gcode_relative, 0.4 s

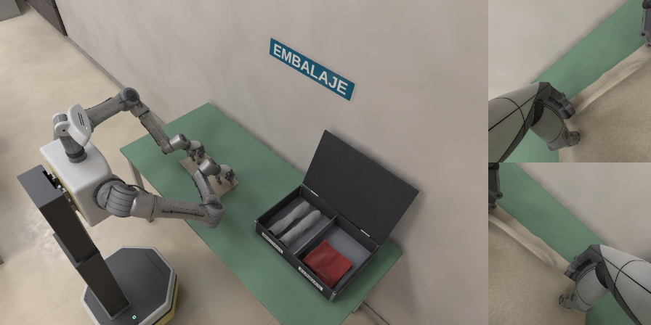R 681 -126 18, -2 -5 -100, 100 1 -2, 34, tips 14 25 135, 25 74 135, 7 76 135, -11 77 131. L 681 110 19, -1 5 -100, -100 -1 1, 33, tips 14 -26 134, 25 -75 135, 7 -76 135, -11 -77 131. Base. Camera -143 -1110 1603, 47 47 -75, 72 -69 2

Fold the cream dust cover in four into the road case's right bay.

T1 G91 G1 X5.0 Y0.2 Z-0.1 A0.0 B0.0 C0.0 S43.6
T1 M100 (thumb) -1.0 -2.6 -0.5
T1 M100 (index) 0.1 5.1 0.3
T1 M100 (middle) -0.4 3.7 -0.1
T1 M100 (ring) 0.0 2.8 0.0
T2 G91 G1 X5.4 Y0.3 Z0.3 A0.0 B0.0 C0.0 S44.7
T2 M100 (thumb) -0.5 3.5 0.0
T2 M100 (index) -0.2 -5.6 0.6
T2 M100 (middle) -0.3 -5.8 0.6
T2 M100 (ring) 0.0 -2.8 0.5
